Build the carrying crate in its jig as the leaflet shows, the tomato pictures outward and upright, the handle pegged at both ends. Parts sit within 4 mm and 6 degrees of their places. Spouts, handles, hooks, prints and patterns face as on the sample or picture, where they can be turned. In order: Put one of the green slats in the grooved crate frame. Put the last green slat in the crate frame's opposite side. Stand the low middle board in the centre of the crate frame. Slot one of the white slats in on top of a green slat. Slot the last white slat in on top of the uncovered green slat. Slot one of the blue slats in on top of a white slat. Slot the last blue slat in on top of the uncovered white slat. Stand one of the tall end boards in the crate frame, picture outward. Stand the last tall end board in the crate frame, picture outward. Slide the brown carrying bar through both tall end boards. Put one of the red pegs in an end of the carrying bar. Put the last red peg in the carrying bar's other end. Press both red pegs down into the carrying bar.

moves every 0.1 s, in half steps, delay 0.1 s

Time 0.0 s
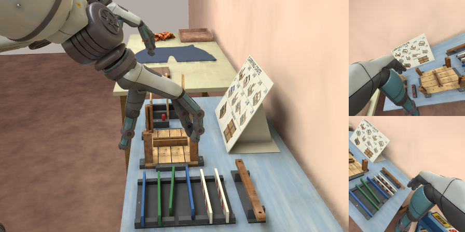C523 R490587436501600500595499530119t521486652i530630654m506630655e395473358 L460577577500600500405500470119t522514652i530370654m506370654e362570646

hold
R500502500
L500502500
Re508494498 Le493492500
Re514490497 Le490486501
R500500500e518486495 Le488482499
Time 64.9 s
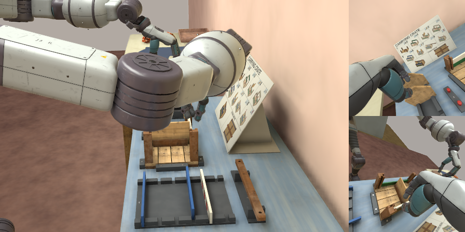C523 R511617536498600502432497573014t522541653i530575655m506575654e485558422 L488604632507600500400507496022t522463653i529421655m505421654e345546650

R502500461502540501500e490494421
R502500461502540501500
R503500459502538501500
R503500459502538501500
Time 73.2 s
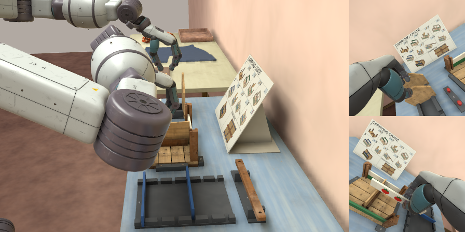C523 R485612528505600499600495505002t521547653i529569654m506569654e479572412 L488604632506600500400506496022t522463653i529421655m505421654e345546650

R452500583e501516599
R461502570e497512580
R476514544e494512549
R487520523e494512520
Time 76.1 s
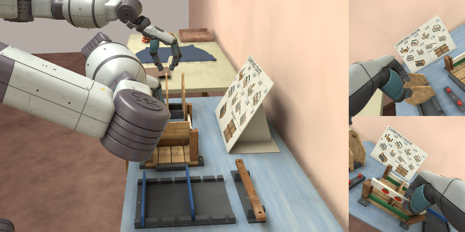C523 R475620546506600501600494507001t522547653i529569654m506569654e477580433 L488604633507600500400507496022t522463653i529421655m505421654e345546651

hold
hold
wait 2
R500516500
R500534500e495508497
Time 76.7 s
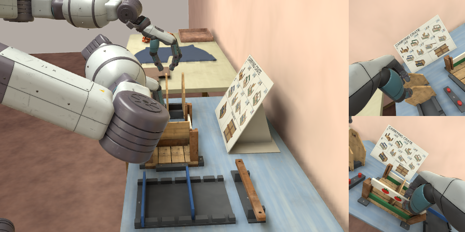C523 R475621546506600501600494507001t522547653i529569654m506569654e477580433 L488604633507600500400507496022t522463653i529421655m505421654e345546650

R500548500e493514496
R500548500e492516494
R498546499
R500536500
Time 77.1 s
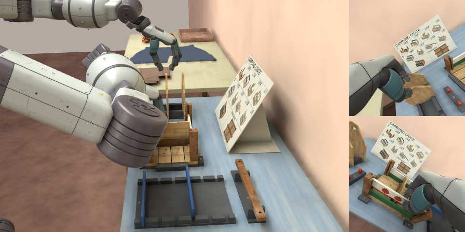C523 R475630546506600501600494507001t522547653i529569654m506569654e476583432 L488604633507600500400507496022t522463653i529421655m505421654e345546650

R500528500
R500520500
R500510500
hold
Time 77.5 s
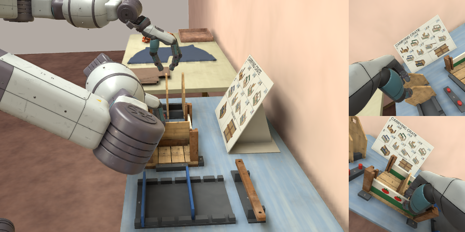C523 R475636546506600501600494507001t522547653i529569654m506569654e474586432 L488604633507600500400507496022t522463653i529421655m505421654e345546650

hold
Rt501508498i500495498m500498499
R500498500t499500500i500499500m500499500
Rt500499500i500501500m500501500
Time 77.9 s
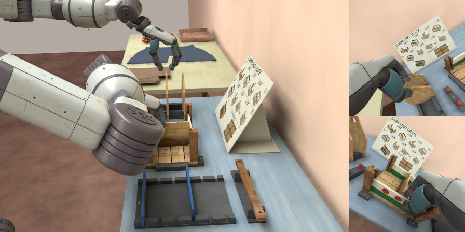C523 R475636546506600501600494507002t522546653i529569654m506569654e474586432 L488604633507600500400507496022t522463653i529421655m505421654e345546650

Rm500501500
Rt500500499i500501500m500502500
R500498500t500499500i500501500
R500486500t500495500i500505500m500505500
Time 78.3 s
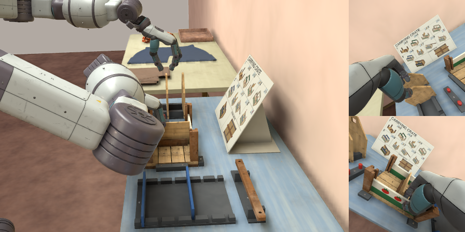C523 R475636546506600501600494507006t522545653i529571655m506571654e474586431 L488604633507600500400507496022t522463653i529421655m505421654e345546650

R500470500t500492500i500508500m500507500e509484504
R499456497t500494500i500507500e512478503
R500450493m500504500e513476499
R500444478e513476484
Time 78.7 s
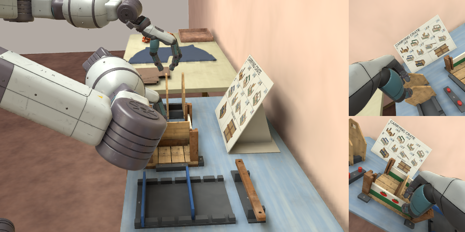C523 R475628545506600501600494507020t521538653i529578655m506578654e476582432 L488604633507600500400507496022t522463653i529421655m505421654e345546650

R502444458e510476466
R500456428498504499500e507480442
R500468406497506498500e503482423
R499484396e495486406
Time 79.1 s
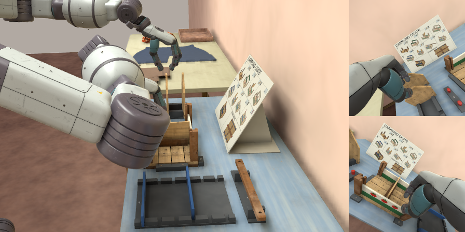C523 R475619535507600501600493506020t522537653i529578655m506578654e477579425 L488604633507600500400507496022t522463653i529421655m505421654e345546651

R500494395e489486394
R500512395e480490386
R499528396e473492386
R499542401e466494389
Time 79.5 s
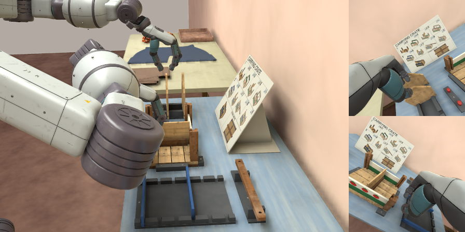C523 R475620511507600500600493505020t522537653i529578655m506578654e474576398 L488604633507600500400507496022t522463653i529421655m505421654e345546650

R499548403e459494391
R500550406e456492396
R500548413e456488404
R499544432
